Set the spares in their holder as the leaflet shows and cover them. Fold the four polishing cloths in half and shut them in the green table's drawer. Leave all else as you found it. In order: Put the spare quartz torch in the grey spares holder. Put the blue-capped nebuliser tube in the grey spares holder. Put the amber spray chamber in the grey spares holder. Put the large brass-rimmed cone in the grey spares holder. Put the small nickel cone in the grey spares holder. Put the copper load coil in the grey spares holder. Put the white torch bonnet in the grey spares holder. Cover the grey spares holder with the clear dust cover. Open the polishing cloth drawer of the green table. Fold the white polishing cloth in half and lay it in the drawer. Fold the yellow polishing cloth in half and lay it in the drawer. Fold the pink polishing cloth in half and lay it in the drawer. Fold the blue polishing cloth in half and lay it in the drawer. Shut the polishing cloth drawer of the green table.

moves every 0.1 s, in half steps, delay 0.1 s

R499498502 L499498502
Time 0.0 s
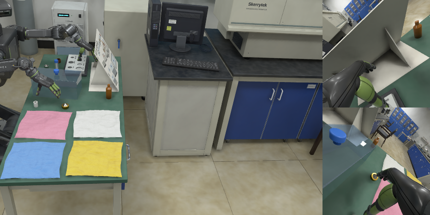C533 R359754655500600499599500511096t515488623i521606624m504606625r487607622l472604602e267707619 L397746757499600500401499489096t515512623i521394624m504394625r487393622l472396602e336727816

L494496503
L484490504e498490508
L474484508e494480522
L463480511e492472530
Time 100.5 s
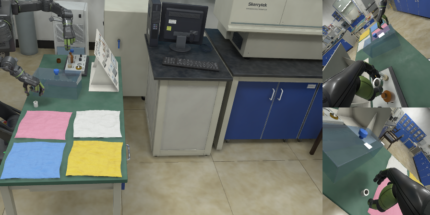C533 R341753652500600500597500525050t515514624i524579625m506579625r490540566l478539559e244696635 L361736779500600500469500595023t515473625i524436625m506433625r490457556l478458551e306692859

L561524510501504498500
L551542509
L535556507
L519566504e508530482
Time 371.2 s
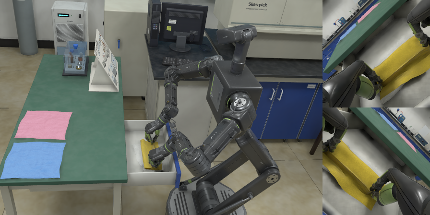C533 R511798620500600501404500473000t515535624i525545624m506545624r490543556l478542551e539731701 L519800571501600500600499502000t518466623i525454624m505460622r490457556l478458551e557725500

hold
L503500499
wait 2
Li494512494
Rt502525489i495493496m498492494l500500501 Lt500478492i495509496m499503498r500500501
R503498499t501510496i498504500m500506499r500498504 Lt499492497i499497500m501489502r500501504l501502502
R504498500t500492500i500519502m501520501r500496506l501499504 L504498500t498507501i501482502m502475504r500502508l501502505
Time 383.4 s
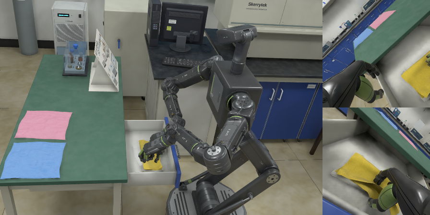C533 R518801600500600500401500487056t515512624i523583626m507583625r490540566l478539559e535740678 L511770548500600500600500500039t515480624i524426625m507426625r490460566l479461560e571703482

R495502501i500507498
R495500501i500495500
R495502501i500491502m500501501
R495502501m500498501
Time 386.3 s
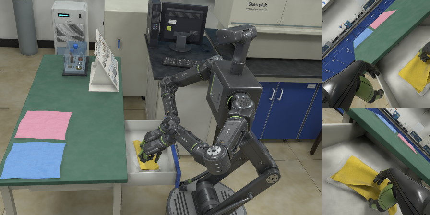C533 R511798599498600499401498485047t515515624i523577625m506578625r490540566l478539559e533738679 L511770548500600500600500500039t515480624i524426625m507426625r490460566l479461560e571703482

R500508500t499500500m500499500
R502506501t500507499i500496499m500496499r500500499
R502504501t500502500i500499500m500499500r500500501
Rt501508499i500496499m500496499r500500499
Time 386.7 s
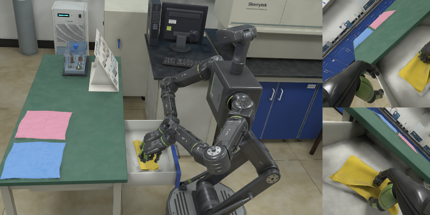C533 R510800599498600499401497485036t515521624i523572625m506573625r490540565l478539559e533738679 L511770548500600500600500500039t515480624i524426625m507426625r490460566l479461560e571703482

Rt500499501i500502501m500501501r500500501
Rl501500501
hold
Rt500499500m500501500
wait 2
R501502503
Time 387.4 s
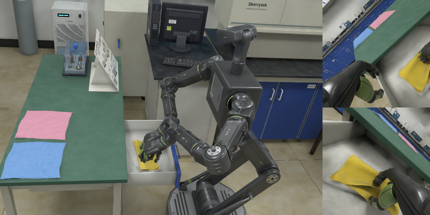C533 R510800599498600499401497485038t515521625i523574626m506574626r490540566l479539560e533739679 L511770548500600500600500500039t515480624i524426625m507426625r490460566l479461560e571703482

R501506503
R501508503
R502508501
hold
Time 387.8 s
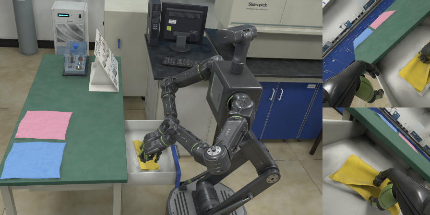C533 R509801599497600499401497485038t515520624i523573626m506573625r490540566l479539560e534739679 L511770548500600500600500500039t515480624i524426625m507426625r490460566l479461560e571703482

Ri501500499
hold
Rm501500500
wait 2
Ri500500501m500501501
hold
R503506502
Rt501501500
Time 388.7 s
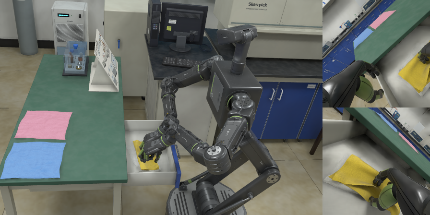C533 R509801599497600499401497485038t515520624i524573626m506573625r490540566l479539560e533739679 L511770548500600500600500500039t515480624i524426625m507426625r490460566l479461560e571703482

hold
Ri499501500
Rm500502501
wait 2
R502506504502500501500
R502506504501500503500t502501500
R503508502m500502500
R503508502499500502500t502495500i501507500m500508500
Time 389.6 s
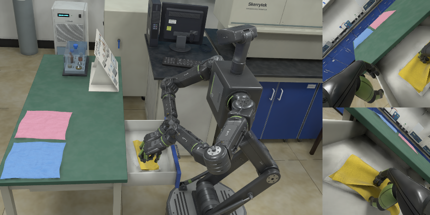C533 R509801599496600499401496485038t515520624i523573626m506573626r490540566l479539560e534739679 L511770548500600500600500500039t515480624i524426625m507426625r490460566l479461560e571703482

R501506503t502481500i501518500m500522499
Rt502478500m500523499
R499508502t502478499i500509499m500517498
R499508502t501484498m500501500
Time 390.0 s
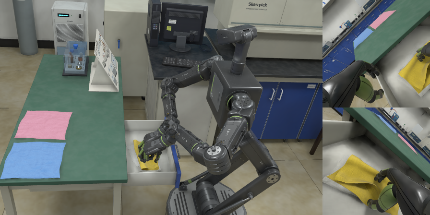C533 R509801599496600499401496485066t516509625i524589626m506592625r490540566l479539560e534739679 L511770548500600500600500500039t515480624i524426625m507426625r490460566l479461560e571703482

R501506503501500503500m500494501
R498506503t499507501i500497500m500496501r500500499l500500499
R498506503t499521502i499493501m500495501r500500497l500500498
R496506502t500531500i499489501m500491500l500500497
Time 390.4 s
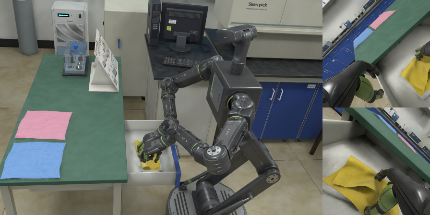C533 R508801599495600499401495485081t517496623i524590625m506593625r490540566l479539560e534739679 L511770548500600500600500500039t515480624i524426625m507426625r490460566l479461560e571703482

R494508503t500529499i499491500r500500497
R494508503t501518498i500494499m500494499r500500497l501501497
R494506503t500509499i500493499m500494499r500500497
R494506503500500504500t500503500m500494500r500500497l501501498
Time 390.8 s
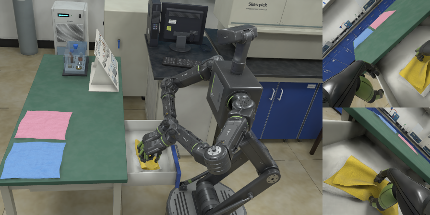C533 R507801598496600499401496484044t516522624i523578625m506584625r490540562l479539556e533739678 L511770548500600500600500500039t515480624i524426625m507426625r490460566l479461560e571703482

R495506501t500500501m500496500r500500497l500500498
R496506502r500501498l500500498
Ri501499500l500501499
Rt500482501i501513501m500508501r500499504l500498504
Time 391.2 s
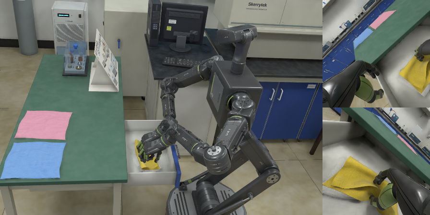C533 R506801598495600499401494484038t515523624i523573625m506579625r490540559l479540553e533739678 L511770548500600500600500500039t515480624i524426625m507426625r490460566l479461560e571703482

Rt500475500i501517501m500512501
Rt500473499i500514500
Rt501477498r500500502l500500502
Rt501485498r500500502
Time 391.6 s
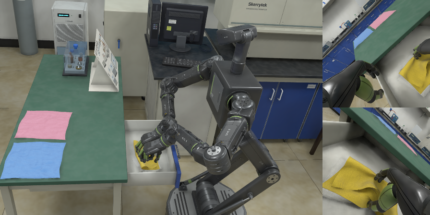C533 R505801598494600498401494485069t515505625i524588626m506589626r491539563l479538557e533739678 L511770548500600500600500500039t515480624i524426625m507426625r490460566l479461560e571703482

Rt501493498
Rt500498499r500501501l500501501
Rt500502500r500501501
Rt500504501
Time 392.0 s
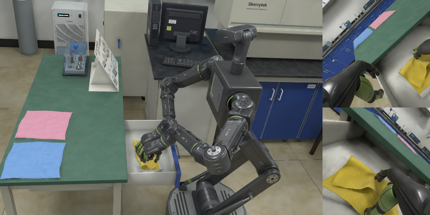C533 R505801598494600499401494484082t515492623i524590625m506590625r491539565l479538558e533739678 L511770548500600500600500500039t515480624i524426625m507426625r490460566l479461560e571703482

Rt500506501i500501500
Rt500507501
R501498503500500500500t500508501
R500496504t500508501
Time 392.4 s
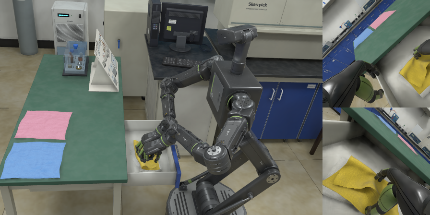C533 R506801598495600499401495484078t515497624i524591625m506591625r491540566l478539559e533739678 L511770548500600500600500500039t515480624i524426625m507426625r490460566l479461560e571703482

R500490504501500503500t500507500
R501478503t500503500
R502468501i500499500m500499500
R502462501499500502500
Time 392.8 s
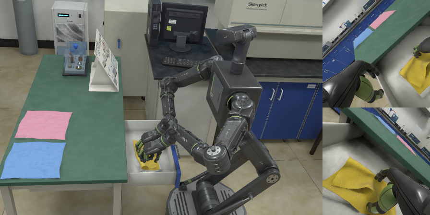C533 R505798599494600499401494484071t515505624i524591625m506591626r491540566l478539559e533738679 L511770548500600500600500500039t515480624i524426625m507426625r490460566l479461560e571703482

R501458505t500503501
R504458509t500501500i500498500m500498500
R507460516499498502500t500502500i500499500m500499500e491480516
R508462521501496503500t500509500i500496500m500496499r499500499
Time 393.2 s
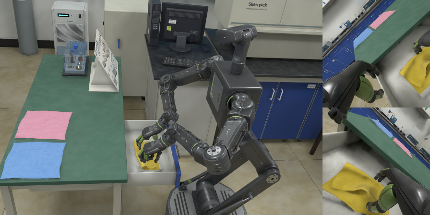C533 R506789600494600499401494484068t515506624i524589625m506589626r491540566l478539559e532736681 L511770548500600500600500500039t515480624i524426625m507426625r490460566l479461560e571703482

R510466527501496503500t500502500i500499500m500499500r499500501
R511470529t500510500i500494500m500494500r500500499l501500499
R510474531500496504500t500498500i500498500m500498500r500500501l501500501
R509478528
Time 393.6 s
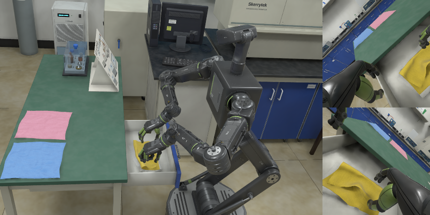C533 R508783605491600499402491482056t515514624i524585625m506585625r490540565l479539559e531732686 L511770548500600500600500500039t515480624i524426625m507426625r490460566l479461560e571703482

R511482525499496502500l500500501
R508486518499498502500
R506490513
R503494506
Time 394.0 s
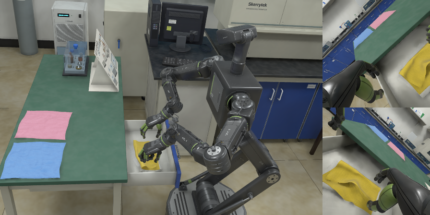C533 R510779610489599498403489480060t515509624i524585625m506585625r490540566l479539560e533729693 L511770548500600500600500500039t515480624i524426625m507426625r490460566l479461560e571703482

hold
hold
hold
R502498504500498500500 L503502506
R500496507t500501500i500499500 L502504513500498500500
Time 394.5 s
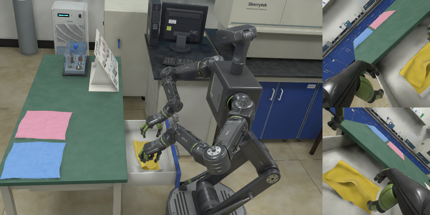C533 R510779610489599498403489479060t515509624i524585625m506585625r490540566l479539560e533729693 L511770548500600500600500500039t515480624i524426625m507426625r490460566l479461560e571703482

R497494512m500499500 L503508518
R497494517501500498500 L502512524500496500500t500501500
R498492520501498498500t500505500i500498500m500497500r500500499l500500499e502482520 L505516531500494500500
R496492523499498497500t500501500i500499500m500499500r500501500l501500500e503478523 L506518534500494500500
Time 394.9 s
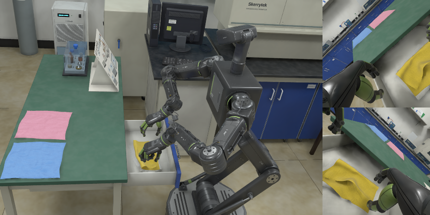C533 R509778613490600498403490479059t515510624i524584625m506584625r490540566l479539560e533728696 L511773552500600500600500503040t514481624i524426625m507426625r490460566l479461560e568705484

R496492523499498497500r500501500l501500500 L506520534500492500500
R496492523r500500501 L504518533500492500500m500499500
R496490523501498498500 L506518534500494500500
R497490521t500501500i500499500 L507520532500494500500
